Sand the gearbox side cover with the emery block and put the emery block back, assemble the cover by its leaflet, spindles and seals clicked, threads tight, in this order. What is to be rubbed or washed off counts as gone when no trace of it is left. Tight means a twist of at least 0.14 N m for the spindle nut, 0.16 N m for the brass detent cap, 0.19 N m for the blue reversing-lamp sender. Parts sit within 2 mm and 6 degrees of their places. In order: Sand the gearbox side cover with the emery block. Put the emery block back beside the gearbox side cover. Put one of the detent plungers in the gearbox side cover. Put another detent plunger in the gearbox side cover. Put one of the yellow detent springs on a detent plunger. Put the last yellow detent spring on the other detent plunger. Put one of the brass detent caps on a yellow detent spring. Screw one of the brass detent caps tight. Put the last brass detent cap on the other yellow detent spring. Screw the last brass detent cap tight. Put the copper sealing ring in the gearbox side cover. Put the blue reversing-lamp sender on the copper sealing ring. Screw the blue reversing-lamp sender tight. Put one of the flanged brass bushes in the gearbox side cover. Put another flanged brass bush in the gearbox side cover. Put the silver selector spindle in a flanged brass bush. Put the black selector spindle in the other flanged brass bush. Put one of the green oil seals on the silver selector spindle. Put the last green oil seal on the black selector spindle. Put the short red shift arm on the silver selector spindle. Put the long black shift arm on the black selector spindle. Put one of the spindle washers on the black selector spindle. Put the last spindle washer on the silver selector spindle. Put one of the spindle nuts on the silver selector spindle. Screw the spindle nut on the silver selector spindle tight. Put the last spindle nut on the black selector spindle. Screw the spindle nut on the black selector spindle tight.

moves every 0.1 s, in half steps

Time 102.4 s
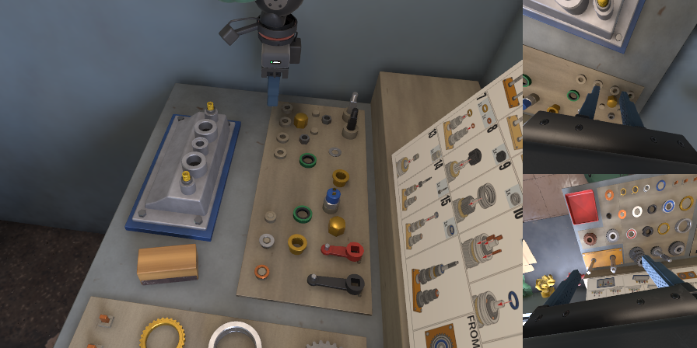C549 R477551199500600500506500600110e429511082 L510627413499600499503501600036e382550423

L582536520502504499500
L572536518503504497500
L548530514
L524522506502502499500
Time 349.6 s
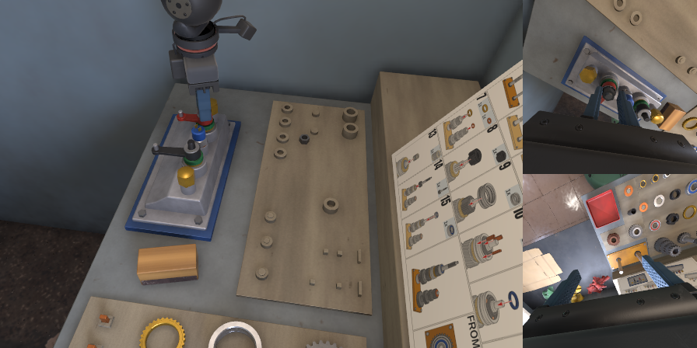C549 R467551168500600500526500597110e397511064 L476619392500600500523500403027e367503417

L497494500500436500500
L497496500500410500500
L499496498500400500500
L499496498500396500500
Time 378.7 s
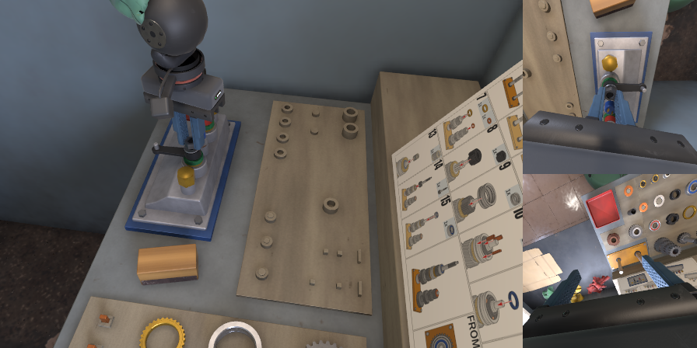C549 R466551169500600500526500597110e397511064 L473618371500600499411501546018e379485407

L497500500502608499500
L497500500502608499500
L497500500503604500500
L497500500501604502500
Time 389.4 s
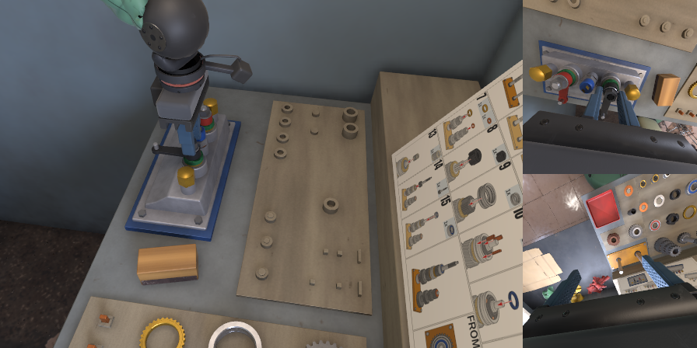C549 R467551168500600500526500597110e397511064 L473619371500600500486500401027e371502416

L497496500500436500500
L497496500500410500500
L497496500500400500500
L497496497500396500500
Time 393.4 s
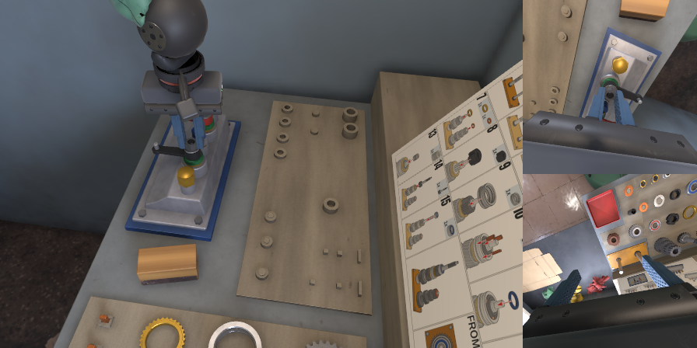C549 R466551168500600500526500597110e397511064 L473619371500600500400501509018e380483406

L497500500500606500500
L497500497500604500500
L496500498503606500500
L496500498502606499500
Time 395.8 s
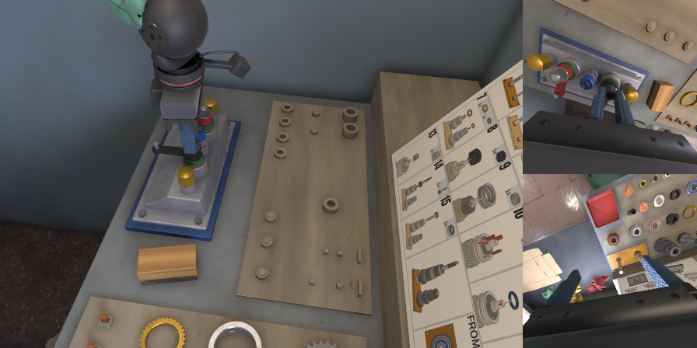C549 R466551168500600500526500597110e397512064 L473619371500600499493499400018e371502416

L498498501503522500500
hold
hold
L498498501502500499510
L498498501502500499509
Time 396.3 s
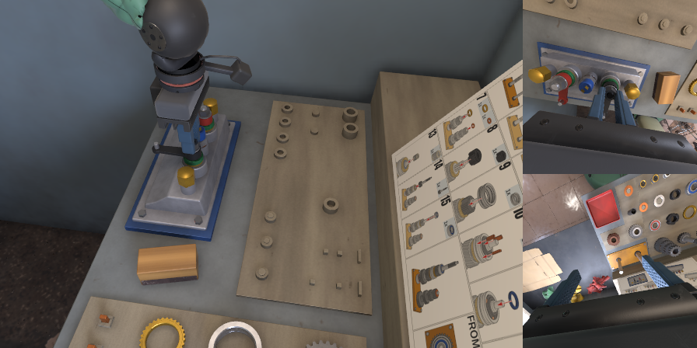C549 R466551168500600500526500597110e397512064 L473619371500600500483500401018e371502416

hold
hold
L496496498500498500500
L496494498500486500500
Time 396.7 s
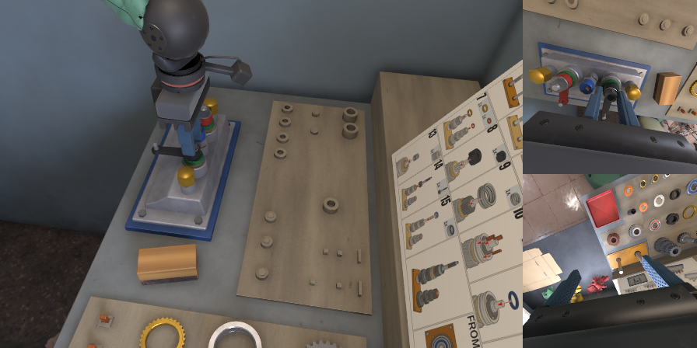C549 R467551169500600500526500597110e397512064 L473619372500600500484500401027e371502416

L497494497500466500500
L499496498500436500500
L497496500500410500500
L497496500502398499500
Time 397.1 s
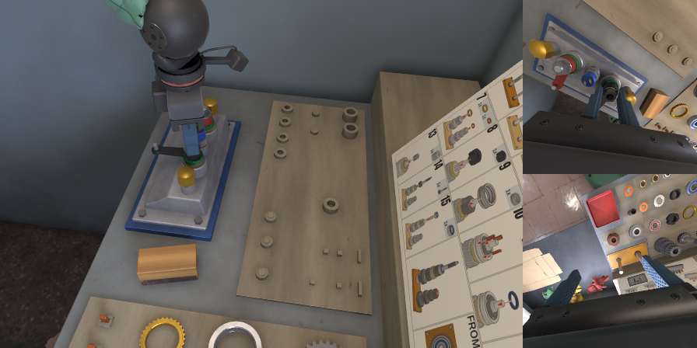C549 R466551168500600500526500597110e397512064 L473619371500600500528500404027e371501415

L499496498502396499500
L497498497500396500500
L496498498500398500500
L497496500500396500500
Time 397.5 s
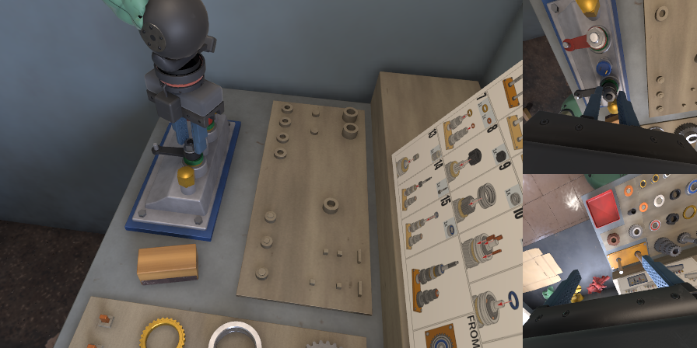C549 R467551168500600500526500597110e397512064 L473619371500600500588500453027e372499415

L497496500500398500500
L497496500500394500500e517498496
L499496498500398500500
L497496497500396500500
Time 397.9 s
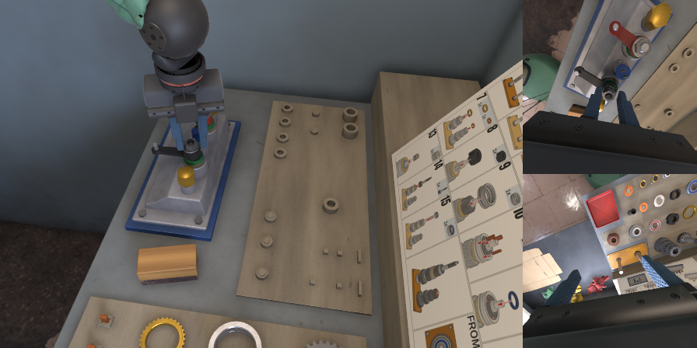C549 R466551168500600500526500597110e397512064 L473619371500600500598500518027e374497413

L496496498500394500500
L497496500500394500500
L497496500500396500500
L499496498500398500500
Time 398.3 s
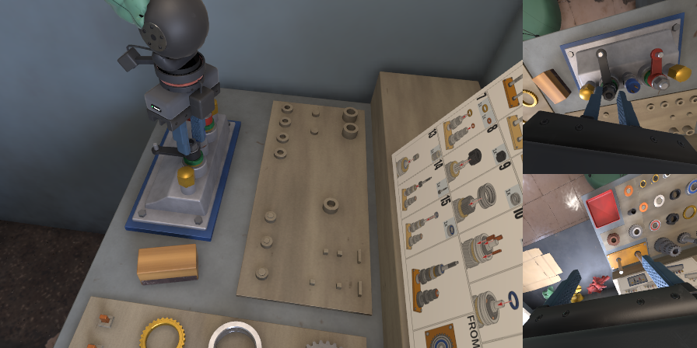C549 R466551168500600500526500597110e397512064 L473619371500600500556500583027e375494412

L499496498500398500500e520494493
L497498500500398500500
L497496500500396500500
L497496497502394499500
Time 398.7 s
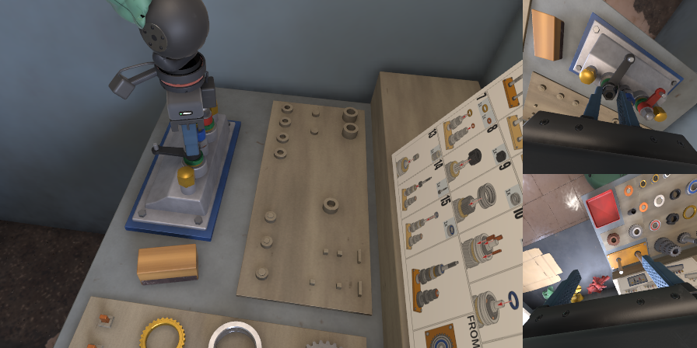C549 R467551168500600500526500597110e397512064 L473619371500600500473500596027e377490410

L496496498502396499500
L497496500499396498500
L497496500499396498500e522488489
L497496500500394500500
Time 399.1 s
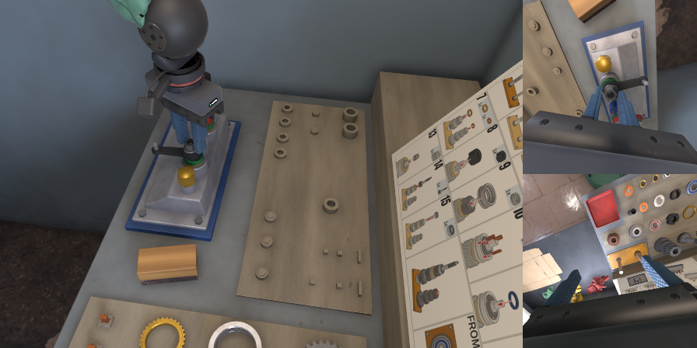C549 R466551168500600500526500597110e397512064 L473619372500600500413500549027e379486407

L497496497500396500500
L497496497500398500500
L497496500500404500500
L497496500500440500500
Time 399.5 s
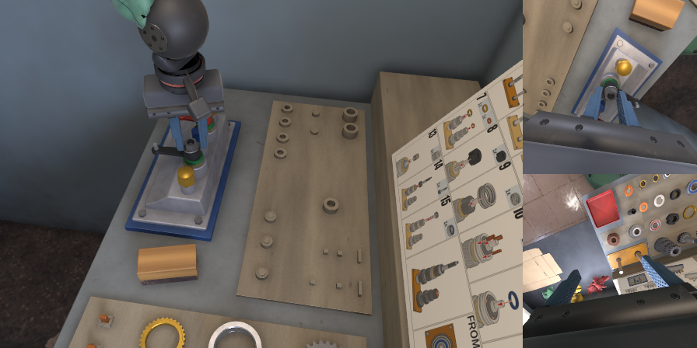C549 R467551168500600500526500597110e397512064 L473619371500600500403500474027e382481404

hold
hold
hold
L499496498502500499473
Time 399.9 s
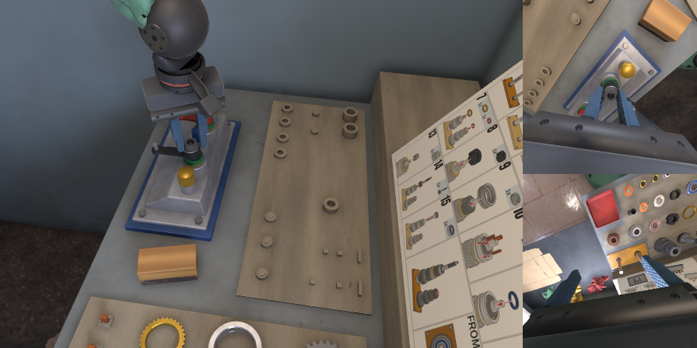C549 R466551169500600500526500597110e397511064 L473619371500600500406500466027e383480404

hold
hold
hold
L497498500500508500500
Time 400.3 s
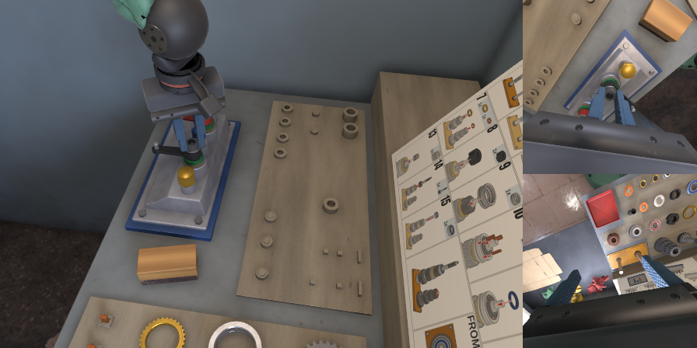C549 R466551168500600500526500597110e397512064 L473619371500600501406500466018e383480403

L497498500500524500500
L497500500500550500500e505524512
L497500500500578500500
L497500500500594500500
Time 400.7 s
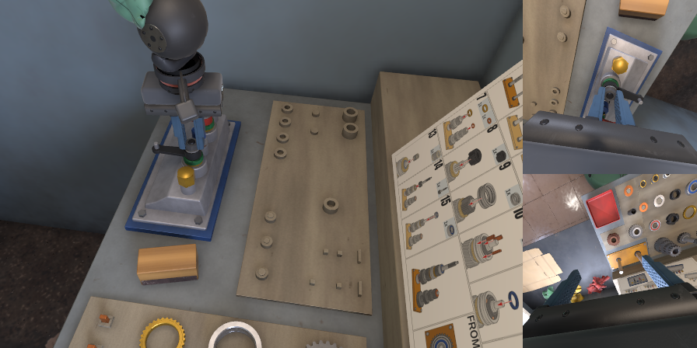C549 R466551168500600500526500597110e397511064 L473619371501600500401501510018e381482405

L497500500500600500500
L496500498500602500500
L496500498501602502500
L496500498501604502500e506532513
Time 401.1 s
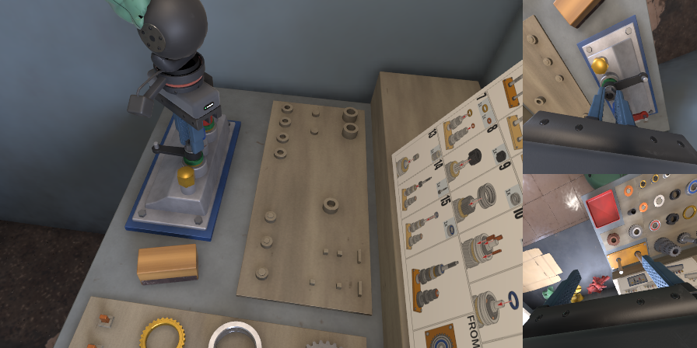C549 R466551168500600500526500597110e397512064 L473619371501600500428501569018e378488409

L497500500501602502500
L497500500500602500500
L496500501500604500500
L496500501501604502500
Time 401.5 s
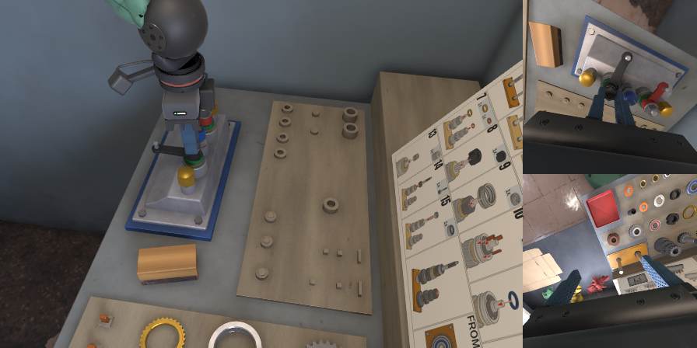C549 R466551168500600500526500597110e397512064 L473619371501600499506501600018e376492411

L496498501503604500500
L497498500503600500500
L497498500503602500500
L496498501502602499500
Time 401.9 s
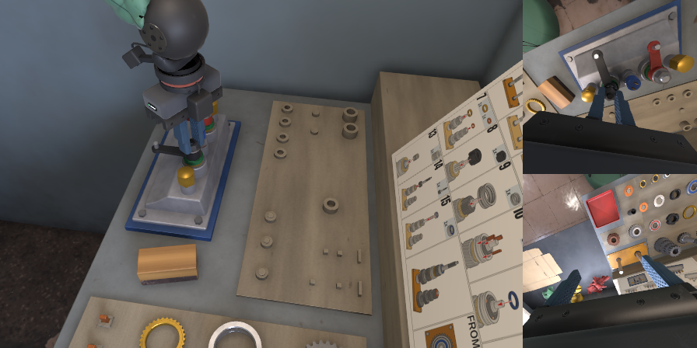C549 R467551168500600500526500597110e397512064 L473619371500600499573501568018e374495413

L497498503502602499500
L497498503503604500500
L498498501503602500500
L498498501503602500500
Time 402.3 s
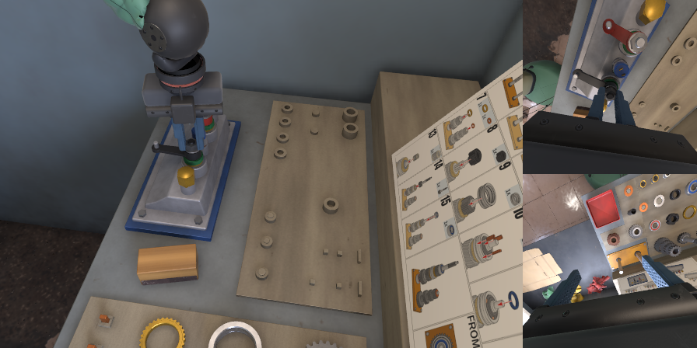C549 R466551168500600500526500597110e397512064 L473619371500600499600500498018e373498414

L498498501502602499500
L498498501502602499500
L498498501502602499500
L498498501502600499500
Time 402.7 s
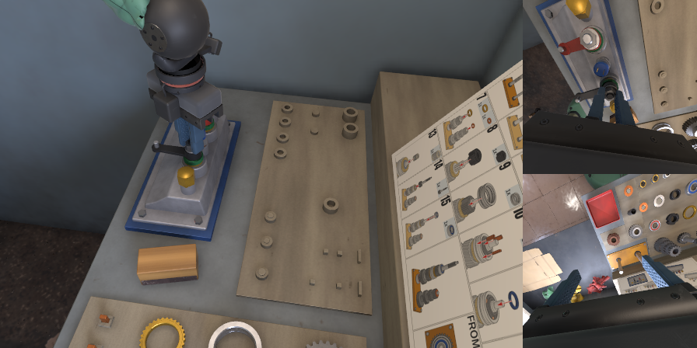C549 R466551168500600500526500597110e397512064 L473619371499600499571500430018e372500415

L498498501502602499500
L498498501502580499500
L497498500502540499500
hold
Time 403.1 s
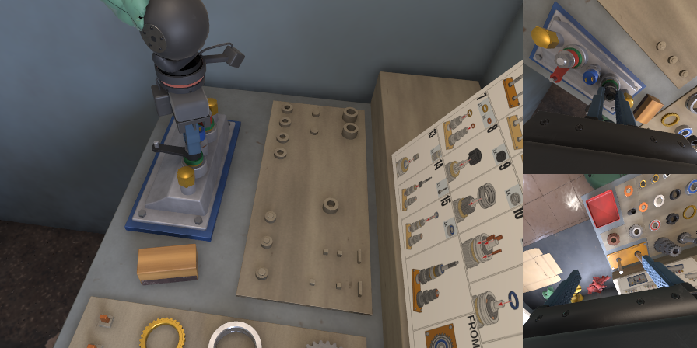C549 R467551168500600500526500597110e397512064 L473619371500600500533500406020e372501415

hold
L496498501500502500507
hold
hold
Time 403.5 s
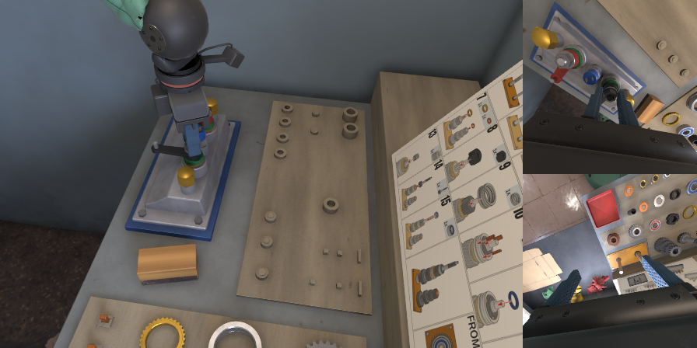C549 R466551168500600500526500597110e397512064 L473620372500600500533500406027e371501415

hold
hold
L497496497
hold
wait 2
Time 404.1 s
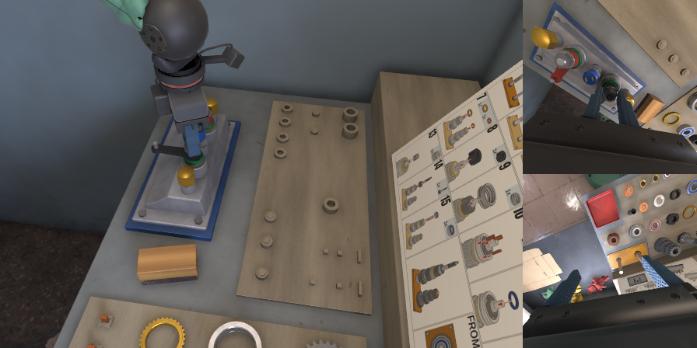C549 R466551168500600500526500597110e397512064 L473620371500600500532500405027e371501415

L497486500
L497478500
L497482497
hold
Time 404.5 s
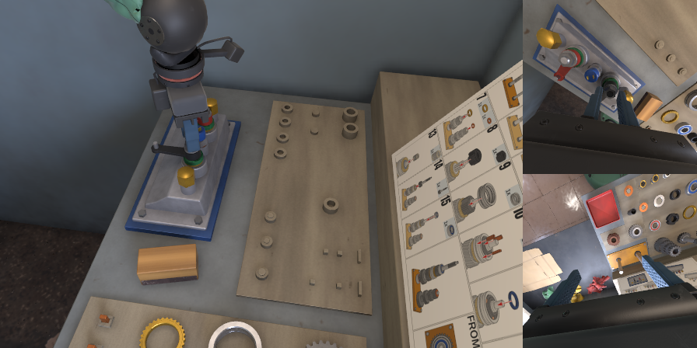C549 R466551168500600500526500597110e397512064 L473617371500600500533500405027e370500415

hold
hold
L497496500
L497496500500500500473
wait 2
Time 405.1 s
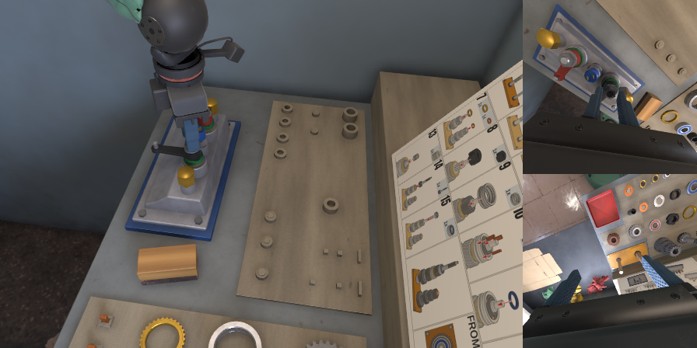C549 R466551168500600500526500597110e397512064 L473617371500600500533500405025e370500415

hold
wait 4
L496502498
L496506498
L497512500
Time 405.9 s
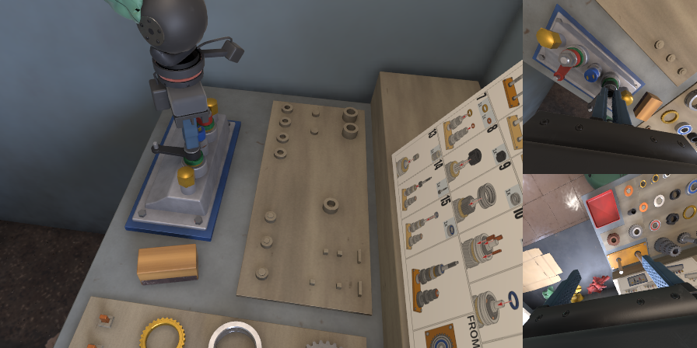C549 R466551168500600500526500597110e397512064 L473617371500600500533500405010e371500415

L497514500
hold
L496514501
hold
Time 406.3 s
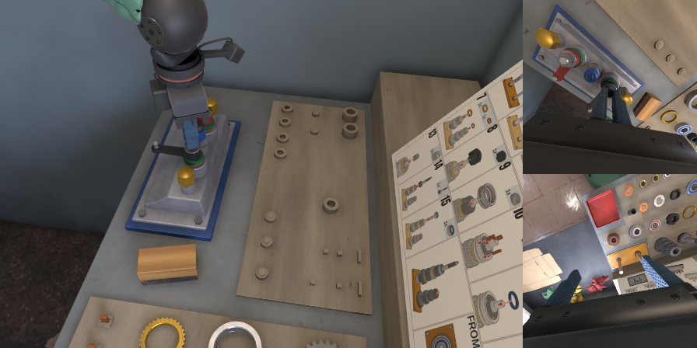C549 R466551168500600500526500597110e397511064 L473617371500600500533500405010e371501415

hold
L496508501
L496502501
L496496501
L496492501
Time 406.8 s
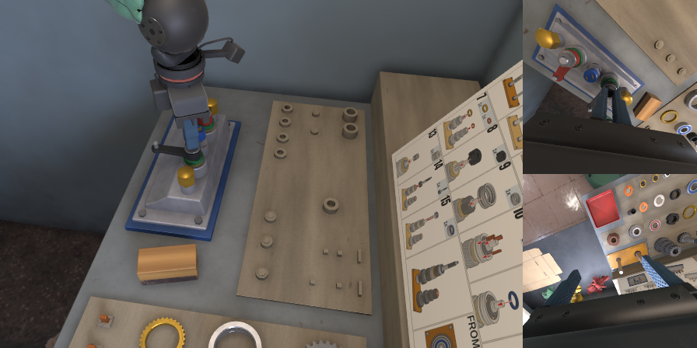C549 R467551169500600500526500597110e397512064 L473617371500600500533500405010e371501415

L496490501
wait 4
L496494501
L496496501
hold
hold
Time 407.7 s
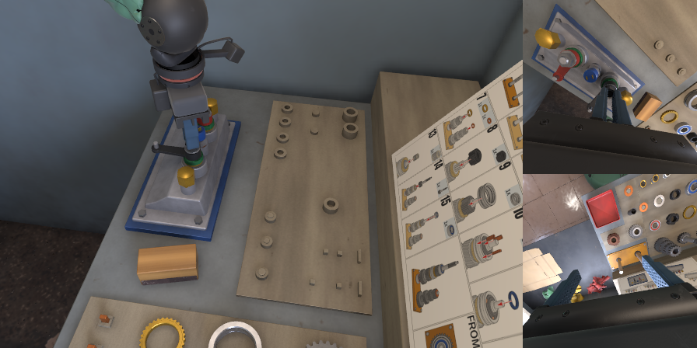C549 R466551168500600500526500597110e397511064 L473617371500600500533500405010e370500415

L496498501501500502519
hold
hold
hold
L499496498
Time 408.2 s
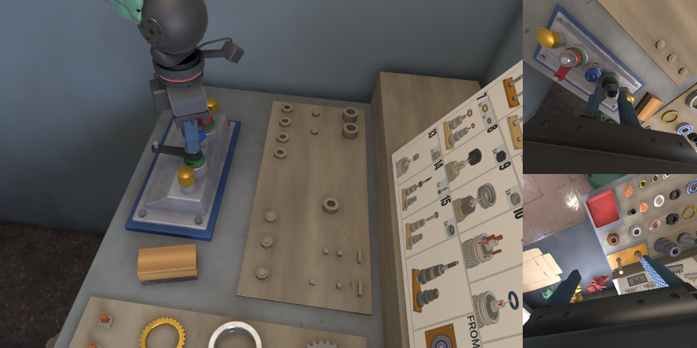C549 R466551169500600500526500597110e397512064 L472617372500600500533500406029e371500415

hold
hold
hold
hold
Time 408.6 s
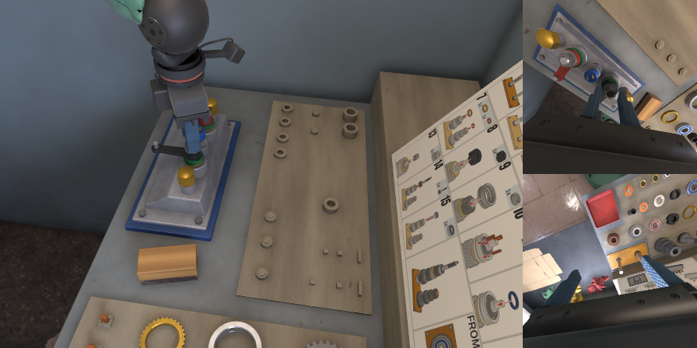C549 R467551168500600500526500597110e397512064 L473617371499600500533500405029e371501415

L496474498500500500540
L496450498500500500540
L490432501502500499540e481470493
L480420501500500500540
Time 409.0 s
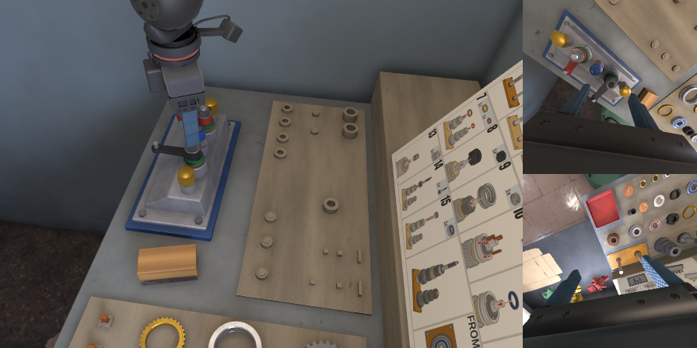C549 R467551169500600500526500597110e397512064 L471607372500600501533501405069e367496414

L466414503500500500540
L455416506500500500537
L451422507
L453432506
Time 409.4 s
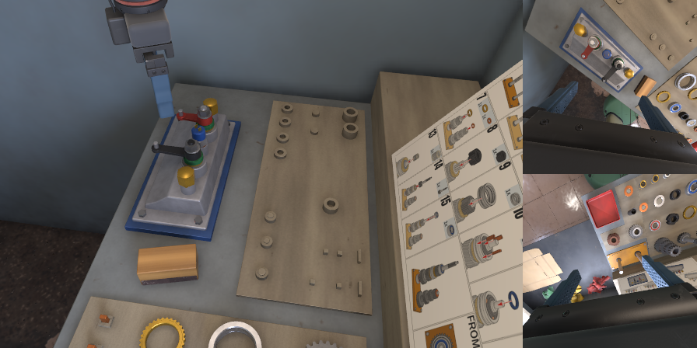C549 R466551168500600500526500597110e397512064 L462590373500600500533501405109e354484410

L466450503
L480468501
L490484501
hold
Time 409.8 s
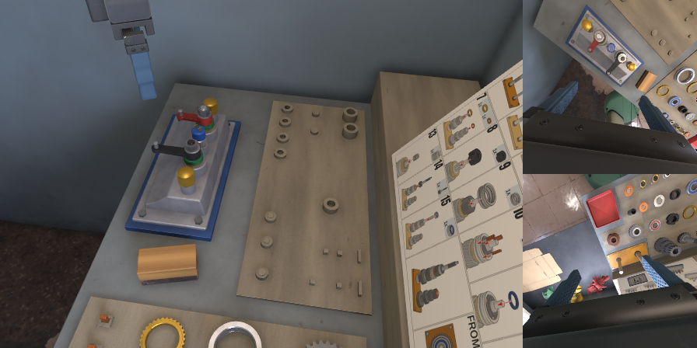C549 R467551168500600500526500597110e397512064 L459584373499600500533500405109e347481407

hold
hold
hold
hold
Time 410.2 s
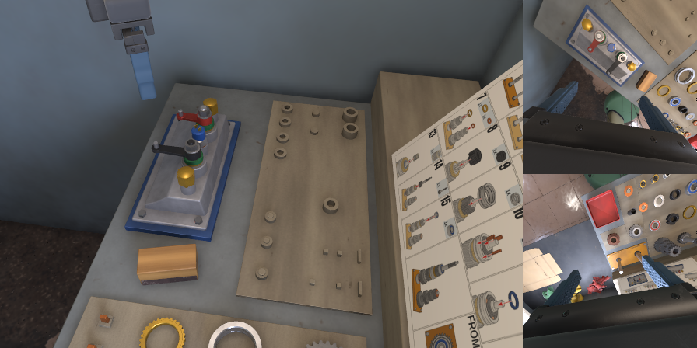C549 R466551168500600500526500597110e397512064 L459584373499600500533500405109e346481407

hold
hold
hold
hold
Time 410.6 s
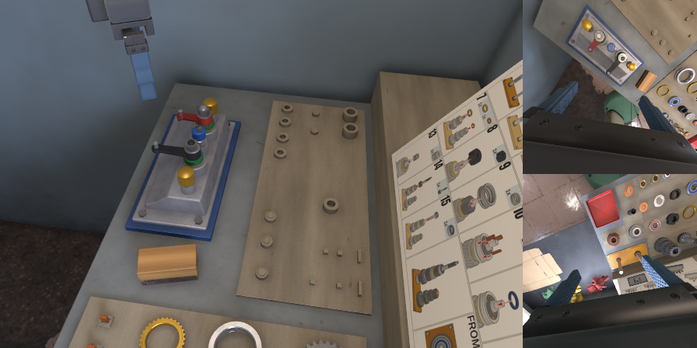C549 R467551168500600500526500597110e397512064 L459584373499600500533500405109e347481407

hold
hold
hold
hold
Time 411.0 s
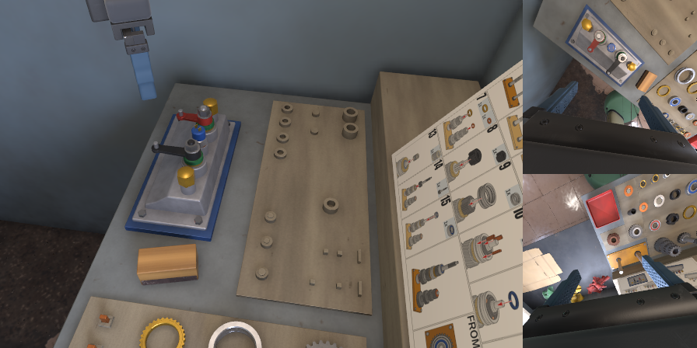C549 R467551168500600500526500597110e397512064 L459584373499600500533500405109e347481407

done
